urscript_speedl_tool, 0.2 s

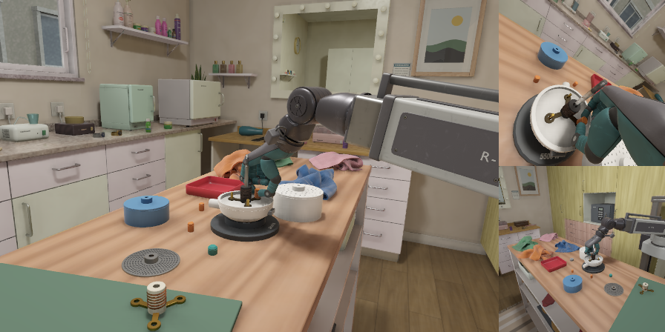R 26 223 702, 0 100 0, -69 0 72, 0, tips 18 36 104, 19 58 103, 6 35 82, -9 30 75, -17 31 65. Base. Camera 284, 1 22 98, 100 -3 0

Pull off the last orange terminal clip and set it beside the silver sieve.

speedl(in_tool([0.004, 0.002, -0.018, 0.00, 0.00, 0.00]), a=5)
rq_move(255)
set_thumb([0.000, 0.000, 0.000])
set_index([0.000, 0.000, 0.000])
set_middle([0.000, -0.003, -0.006])
set_ring([0.000, -0.001, -0.005])
set_little([0.000, -0.004, -0.012])
set_base([0.000, 0.000, 0.00])
